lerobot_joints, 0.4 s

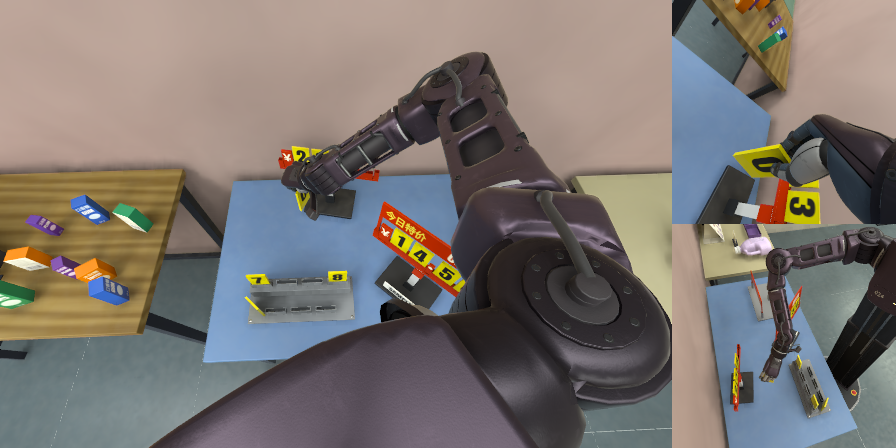R joints 80 41 -127 97 11 -37 69, 531 -173 254, 23 -28 -93, 80 60 1, 2, tips 13 31 104, 18 46 105, 4 45 105, -10 58 102, -24 60 92. Torso joints 919. Base. Camera 108 -35 854, 42 -24 -88, -50 -87 0
{"j1.pos": 80.3, "j2.pos": 41.1, "j3.pos": -127.3, "j4.pos": 96.5, "j5.pos": 11.0, "j6.pos": -37.0, "j7.pos": 68.6, "grip.pos": 2, "thumb_x.pos": 12.7, "thumb_y.pos": 31.3, "thumb_z.pos": 104.2, "index_x.pos": 18.3, "index_y.pos": 45.6, "index_z.pos": 105.2, "middle_x.pos": 3.9, "middle_y.pos": 45.4, "middle_z.pos": 104.6, "ring_x.pos": -10.5, "ring_y.pos": 58.4, "ring_z.pos": 102.0, "little_x.pos": -23.6, "little_y.pos": 60.5, "little_z.pos": 92.0, "t1.pos": 918.8, "forward.pos": 0.0, "left.pos": 0.0, "turn_left.pos": 0.0}

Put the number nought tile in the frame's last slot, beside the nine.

{"j1.pos": 77.9, "j2.pos": 42.9, "j3.pos": -121.2, "j4.pos": 96.4, "j5.pos": 18.2, "j6.pos": -49.1, "j7.pos": 71.9, "grip.pos": 0, "thumb_x.pos": 12.0, "thumb_y.pos": 42.7, "thumb_z.pos": 100.1, "index_x.pos": 17.8, "index_y.pos": 41.1, "index_z.pos": 103.5, "middle_x.pos": 4.1, "middle_y.pos": 40.1, "middle_z.pos": 101.8, "ring_x.pos": -10.5, "ring_y.pos": 58.3, "ring_z.pos": 102.0, "little_x.pos": -23.5, "little_y.pos": 60.6, "little_z.pos": 92.0, "t1.pos": 917.4, "forward.pos": 0.1, "left.pos": -0.1, "turn_left.pos": 0.0}
